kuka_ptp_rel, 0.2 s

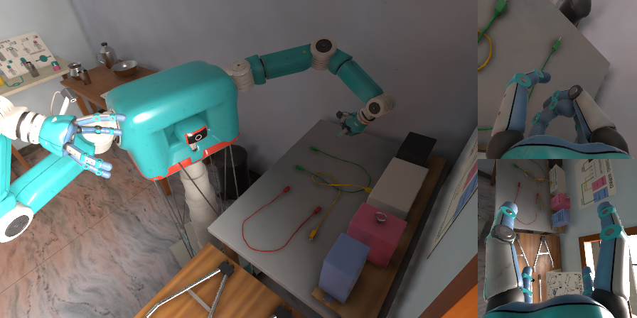R joints 51 69 18 120 -62 91 -92, 339 -260 501, 38 76 -53, 92 -37 12, 126, tips 0 -73 123, 72 0 123, 0 72 123, -72 0 123. L joints 80 82 -102 76 114 -100 10, 346 546 145, -57 -4 -82, -82 -9 57, 0, tips 0 -15 98, 22 0 124, 0 15 76, -21 0 124. Torso joints 455. Base. Camera 884 -272 834, -65 38 -65, 57 81 -10

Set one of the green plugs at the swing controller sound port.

L: PTP_REL {A1 -0.37, A2 0.05, A3 0.21, A4 -0.94, A5 2.03, A6 -1.36, A7 0.63}
